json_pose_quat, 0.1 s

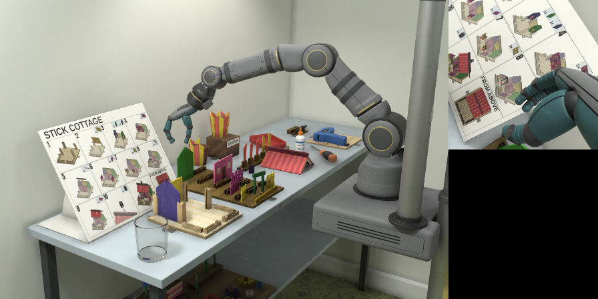R 636 151 173, 0 1 -100, 89 46 0, 30, tips 12 18 105, 18 61 105, 3 61 105. Base. Camera -380 1413 653, 53 -79 -30, -83 -56 0
{"arm": {"position": [0.636, 0.151, 0.173], "rotation": [0.002, -0.518, -0.855, -0.003], "gripper": 0.030, "thumb": [0.012, 0.018, 0.105], "index": [0.018, 0.061, 0.105], "middle": [0.003, 0.061, 0.105]}, "base": [0.000, 0.000, 0.000]}

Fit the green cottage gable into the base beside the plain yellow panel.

{"arm": {"position": [0.657, 0.113, 0.168], "rotation": [0.000, -0.605, -0.797, -0.002], "thumb": [0.012, 0.017, 0.104]}}
